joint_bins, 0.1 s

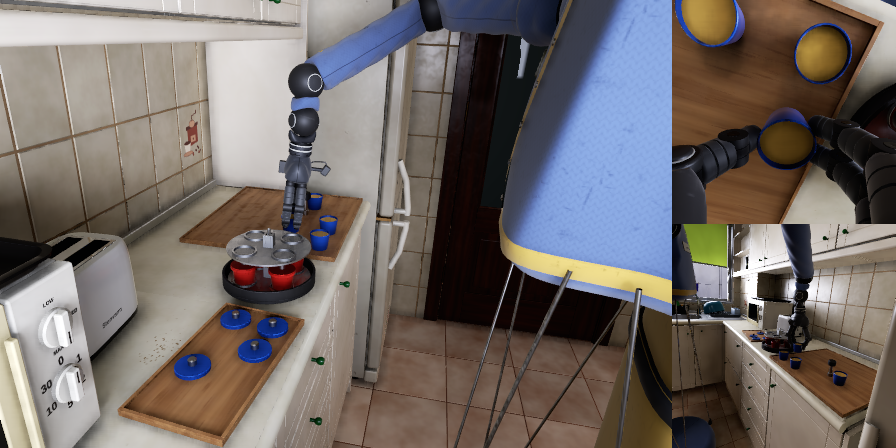R joints 97 49 -121 108 -59 -8 30, 723 -314 986, 10 4 -99, -44 90 -1, 43, tips 0 -32 176, 15 32 178, -15 33 178. Torso joints 905. Base. Camera 156 759 1462, 35 -86 -38, -92 -39 4

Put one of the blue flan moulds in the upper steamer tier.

135 125 128 132 125 132 135 46 128 128 128 128 128 128 128 128 128 127 128 128 128
